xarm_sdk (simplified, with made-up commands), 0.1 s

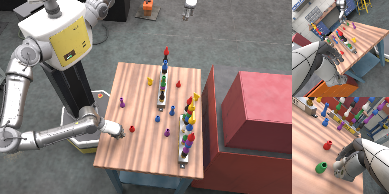R 543 -166 57, 0 0 -100, 88 48 0, 24, tips 15 29 134, 26 69 136, 7 69 135, -11 44 64. L 438 639 297, 0 0 -100, -37 93 0, 42, tips 14 -21 134, 26 -80 135, 6 -80 135, -11 -43 71. Base. Camera 987 -465 1196, -34 43 -83, 78 62 0
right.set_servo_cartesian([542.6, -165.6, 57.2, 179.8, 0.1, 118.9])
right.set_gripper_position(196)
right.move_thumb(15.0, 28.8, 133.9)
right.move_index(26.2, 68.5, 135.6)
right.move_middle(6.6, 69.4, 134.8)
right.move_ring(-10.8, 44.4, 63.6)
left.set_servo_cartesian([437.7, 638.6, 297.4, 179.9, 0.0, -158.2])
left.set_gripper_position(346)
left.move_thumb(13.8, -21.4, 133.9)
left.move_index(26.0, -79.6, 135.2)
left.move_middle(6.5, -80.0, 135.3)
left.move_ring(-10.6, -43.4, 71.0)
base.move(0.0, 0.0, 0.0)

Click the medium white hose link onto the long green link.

right.set_servo_cartesian([546.3, -117.8, 85.5, 179.9, 0.1, 118.9])
right.set_gripper_position(76)
right.move_thumb(16.0, 41.8, 130.9)
right.move_index(24.2, 60.5, 133.6)
right.move_middle(6.6, 64.4, 132.8)
right.move_ring(-10.8, 45.4, 60.6)
left.set_servo_cartesian([438.1, 639.2, 296.9, 180.0, 0.0, -158.2])
left.set_gripper_position(344)
left.move_thumb(14.0, -20.8, 133.9)
left.move_ring(-10.6, -43.2, 71.1)
base.move(0.1, -0.2, 0.0)
